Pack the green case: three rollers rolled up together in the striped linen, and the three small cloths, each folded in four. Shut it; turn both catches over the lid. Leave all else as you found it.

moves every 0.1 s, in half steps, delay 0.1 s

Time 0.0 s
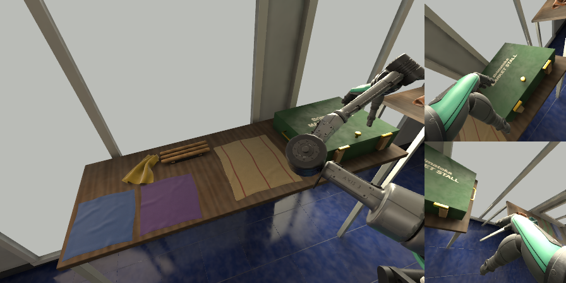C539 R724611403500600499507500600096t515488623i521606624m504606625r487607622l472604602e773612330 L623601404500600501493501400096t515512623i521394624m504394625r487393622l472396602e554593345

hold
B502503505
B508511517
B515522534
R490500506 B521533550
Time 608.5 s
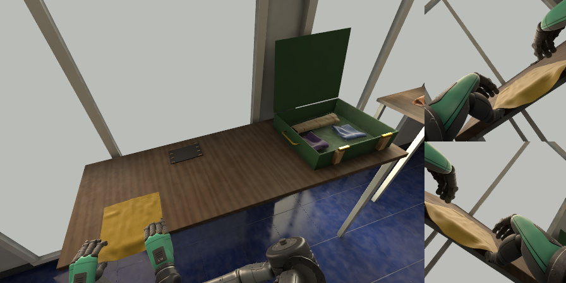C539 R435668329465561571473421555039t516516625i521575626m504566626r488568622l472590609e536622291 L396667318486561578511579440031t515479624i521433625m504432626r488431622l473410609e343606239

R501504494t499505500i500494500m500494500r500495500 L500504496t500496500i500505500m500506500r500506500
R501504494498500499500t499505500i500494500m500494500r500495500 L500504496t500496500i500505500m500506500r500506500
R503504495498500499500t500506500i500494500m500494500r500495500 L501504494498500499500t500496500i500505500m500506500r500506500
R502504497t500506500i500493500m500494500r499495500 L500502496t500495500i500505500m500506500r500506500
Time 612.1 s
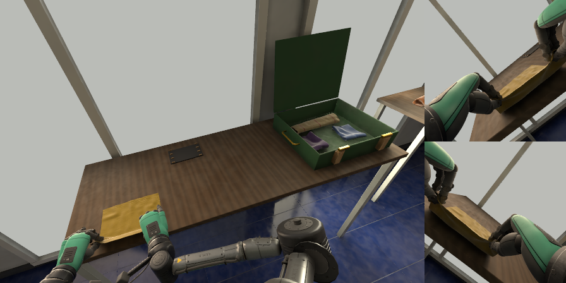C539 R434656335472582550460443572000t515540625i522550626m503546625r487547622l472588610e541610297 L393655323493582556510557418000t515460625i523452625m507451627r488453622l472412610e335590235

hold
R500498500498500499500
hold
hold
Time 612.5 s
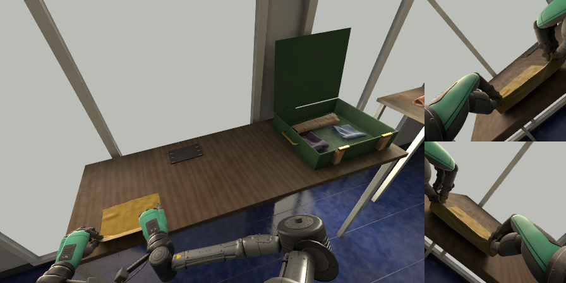C539 R434656335473583549459444573000t515540625i522550626m503546625r487547622l472588610e541610297 L393655323493583556510556418000t515460625i523452625m507451627r488453622l472412610e335590235

hold
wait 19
R500496504498500499500 L497496505496500500500
R498492512495500497500 L496492511494498499500e499484509
R495486520491500495500 L492484518489498498500
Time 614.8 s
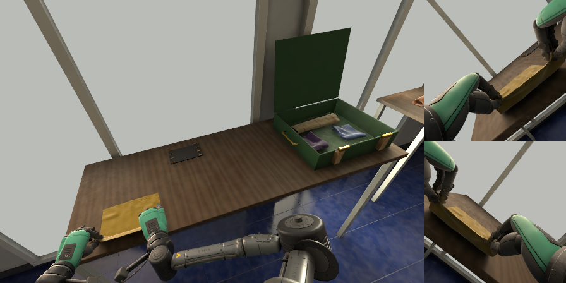C539 R434655335473584548459445573000t515540625i522550626m503545625r487547622l472588610e541609297 L393654324493584554510555417000t515460625i523452625m507451627r488453622l472412610e335590235

R492482526488500493500e491476520 L489482524487500499500
R491480527488500493500 L487480527485500498500
R491480527486498492500 L489482528485500498500
R492482530486498492500 L489484528485498498500
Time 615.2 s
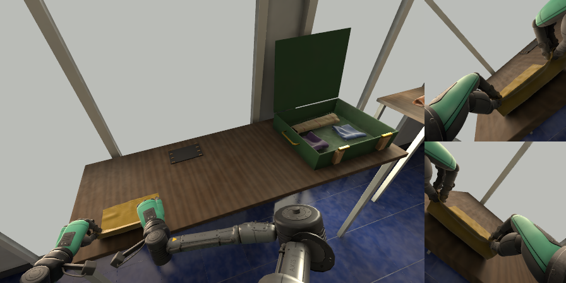C539 R432653340477588541457453577000t515540624i523550626m503545625r487547622l472588610e539606301 L391651329494588547511547412000t515460625i523452625m507451627r488453622l472412610e335585237

R492484530484500491500 L489486528483498497500
R493490533484500491500 L488488530482498499500
R490492533484500491500 L485492530482500499500
R490496533484500491500t504528486 L485496530480500498500e509472524
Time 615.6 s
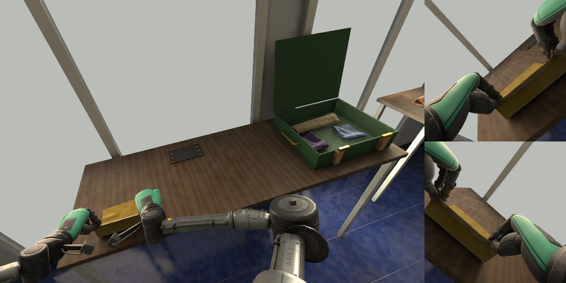C539 R430650347482594530454465581000t515540624i523550626m503546625r487547622l472588610e536601305 L389649335495594535513535407000t516459625i523451625m507451627r488453622l472412610e336579241

R490498533484500491500 L485500530480500498500e514472529
R492502534485498489500 L487502531480498498500
R492504534484498488500 L487506531482498499500
R491508532483500490500e469482517 L485508530483500497500
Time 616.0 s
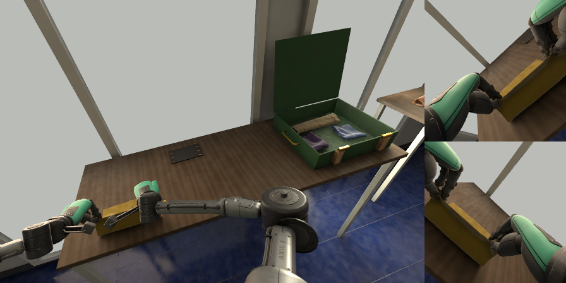C539 R428650352488597521451476584000t515541624i523550626m503546625r487547622l472588610e532599307 L387649340497597523514524404000t516459625i524451625m508451627r488453622l472412610e338576245

R491510532484500491500 L486512529483500497500
R492514530487500490500 L486514529482500499500
R492516530487498490500 L487516527482500499500
R492518530486498492500 L488516525485500498500
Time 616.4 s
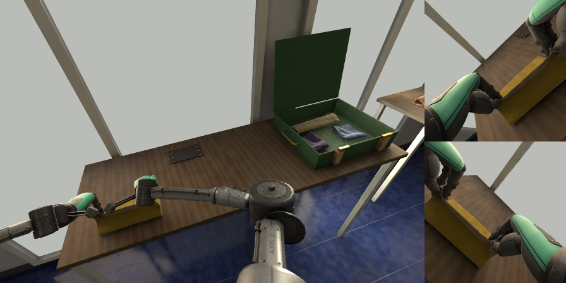C539 R426653358494599509449489586000t515541624i523550626m503546625r487547622l472588610e524596311 L385652346499599510514510401000t516459625i524451625m508451627r488453622l472412610e343573253

R493518528486500492500 L486518524485498498500
R494520527487500490500 L487522523485500498500
R494520527489500491500 L489522524487500499500
R495520525491498492500 L488520521487500499500e525502528
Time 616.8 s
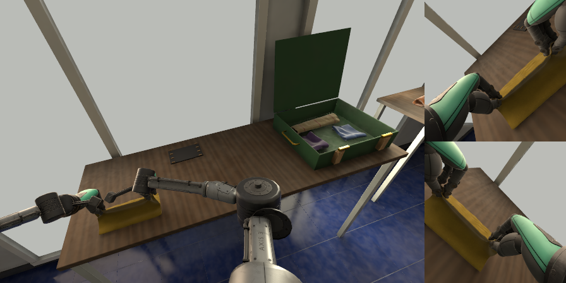C539 R424657363500600500449500586000t515541624i523550626m503546625r487547622l472588610e517596312 L383656351501600500514500401000t516459625i524451625m508451627r488453622l472412610e348574258

R497518521490498494500 L489516519488500500500e522500522
R500514516 L492512514491500499500
R500510512496500495500 L493510508495500501500
hold
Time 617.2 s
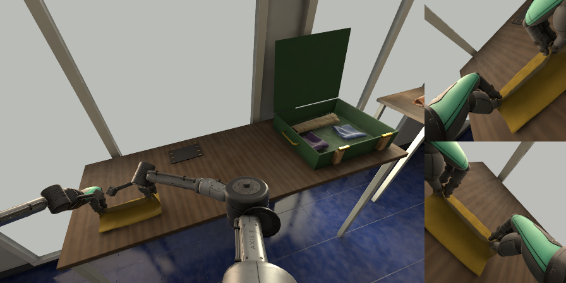C539 R423660366502600495448506585000t515541624i523550626m503546625r487547622l472588610e513596313 L382658354502600494514494401000t516459625i524451625m508451627r488453622l472412610e351574261

L494504499
hold
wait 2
R504504505498500499500 L496506500497500501500
R502508508497500498500 L495510504496500500500
